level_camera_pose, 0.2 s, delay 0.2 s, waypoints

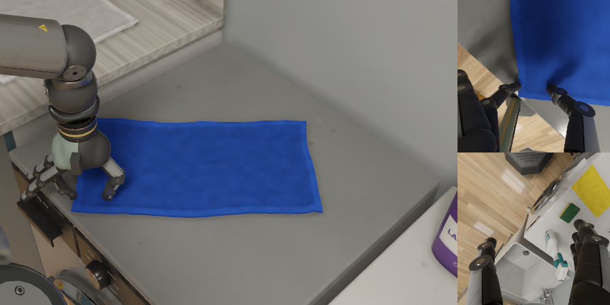R 294 473 24, 0 100 0, 1 0 100, 126, tips 0 -75 145, 23 74 147, 0 74 147, -23 74 147. L -206 787 685, -1 100 0, 100 1 2, 42, tips 0 31 145, 23 -103 129, 0 -29 146, -23 -103 129. Camera 1656, 3 70 71, 100 -5 0
R574618256500600500501500600126t500500500i500500500m500500500r500500500 L449697421499600500600501502042t500500500i500500500m500500500r500500500

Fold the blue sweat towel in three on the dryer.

L448697421499600500600501502033t500494501m500505500
